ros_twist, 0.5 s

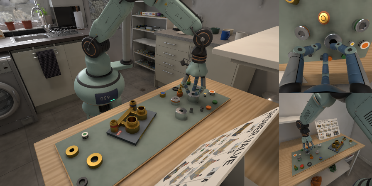R 423 331 76, 0 -1 -100, 44 90 -1, 28, tips 0 -22 147, 19 11 146, -19 11 146. Base. Camera 901 -203 469, -77 39 -51, 46 89 -2

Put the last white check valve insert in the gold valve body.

twist: {linear: {x: -0.006, y: 0.180, z: -0.044}, angular: {x: 0.00, y: 0.01, z: -0.19}}
gripper: {position: 0.028}
thumb: {thumb_x: 0.000, thumb_y: 0.000, thumb_z: 0.000}
index: {index_x: 0.000, index_y: 0.000, index_z: 0.000}
middle: {middle_x: 0.000, middle_y: 0.000, middle_z: 0.000}
cmd_vel: {linear: {x: 0.000, y: 0.000}, angular: {z: 0.000}}
